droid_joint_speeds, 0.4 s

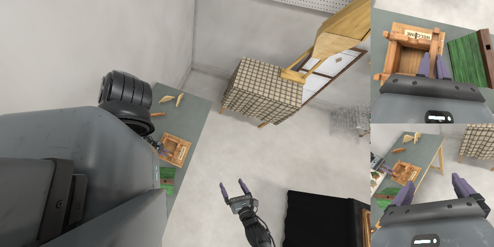R joints 37 42 -65 97 -49 9 -148, 396 -29 334, -8 81 -58, 100 6 -5, 94. L joints -40 44 -59 97 36 -5 -161, 41 199 120, 53 -29 -80, -49 -87 0, 17. Torso joints 756. Base. Camera 166 56 1043, 4 36 -93, 99 -11 0

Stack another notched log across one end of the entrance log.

[0.00, 0.00, 0.00, 0.00, 0.00, 0.00, 0.00, 0.00, 0.04, -0.05, -0.01, -0.09, -0.03, 0.02, -0.01, 1.00, 0.000, 0.000, 0.000, 0.000]
